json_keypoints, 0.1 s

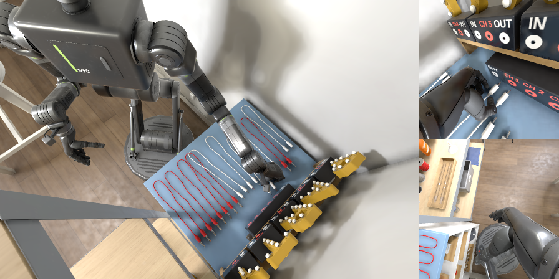R 263 -88 122, 4 69 -72, 53 -62 -57, 96, tips 15 -12 123, 21 106 124, 4 106 125, -13 107 122, -28 104 102. L 270 664 4, 29 10 -95, 33 -95 0, 12, tips 17 -28 106, 17 -66 108, 6 -44 75, -10 -40 66, -22 -39 60. Base. Camera 449 380 940, -35 -1 -94, -11 99 3
{"right": {"points": [258.7, -171.0, 207.8, 232.4, -51.5, 154.9, 293.9, -123.8, 88.3], "thumb": [15.0, -12.1, 123.1], "index": [21.1, 105.7, 124.2], "middle": [4.0, 106.4, 125.3], "ring": [-12.5, 106.7, 121.6], "little": [-28.1, 104.4, 102.2]}, "left": {"points": [235.2, 652.2, 118.6, 275.5, 648.6, 4.5, 265.1, 679.0, 4.4], "thumb": [17.0, -27.8, 106.0], "index": [17.3, -66.2, 107.9], "middle": [6.1, -43.6, 74.6], "ring": [-9.8, -40.2, 66.4], "little": [-21.6, -38.7, 60.0]}, "base": [0.0, 0.0, 0.000]}

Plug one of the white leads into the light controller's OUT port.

{"right": {"points": [258.6, -171.3, 207.8, 232.4, -51.8, 155.0, 293.8, -124.1, 88.2], "thumb": [14.9, -12.0, 123.1], "index": [21.1, 105.6, 124.3], "middle": [3.9, 106.3, 125.3], "ring": [-12.6, 106.7, 121.6], "little": [-28.2, 104.3, 102.2]}, "left": {"points": [236.2, 652.1, 107.6, 276.5, 648.4, -6.5, 266.1, 678.9, -6.6], "thumb": [16.9, -27.6, 106.0], "index": [16.9, -66.3, 107.8], "middle": [6.0, -43.8, 74.0], "little": [-21.4, -38.8, 60.1]}, "base": [0.1, 0.1, 0.000]}
